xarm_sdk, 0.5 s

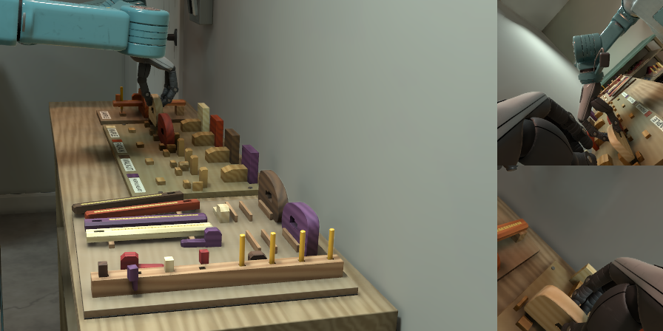R 523 -19 83, -1 -1 -100, 97 -24 -1, 13, tips 15 31 124, 24 59 125, 6 59 125. L 565 144 164, -9 -52 -85, 14 84 -53, 5, tips 15 -37 124, 21 -56 125, 4 -57 125. Base. Camera -162 -1547 424, 50 82 -28, 86 -51 4
right.set_servo_cartesian([523.3, -18.6, 83.1, -179.3, 0.5, 76.2])
right.set_gripper_position(112)
right.move_thumb(15.2, 31.2, 124.3)
right.move_index(23.8, 59.1, 125.5)
right.move_middle(6.1, 58.7, 125.4)
left.set_servo_cartesian([564.9, 144.1, 163.7, -147.9, -0.1, 170.5])
left.set_gripper_position(44)
left.move_thumb(15.0, -36.7, 124.2)
left.move_index(21.0, -56.2, 125.0)
left.move_middle(4.2, -57.2, 125.4)
base.move(0.0, 0.0, 0.0)

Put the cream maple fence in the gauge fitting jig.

right.set_servo_cartesian([523.8, -18.4, 64.0, -179.4, 0.4, 76.2])
right.set_gripper_position(0)
right.move_thumb(16.2, 41.2, 121.3)
right.move_index(22.8, 54.1, 123.5)
right.move_middle(6.1, 52.7, 123.4)
left.set_gripper_position(46)
left.move_thumb(15.1, -36.5, 124.2)
left.move_index(20.9, -56.4, 125.0)
left.move_middle(4.2, -57.2, 124.7)
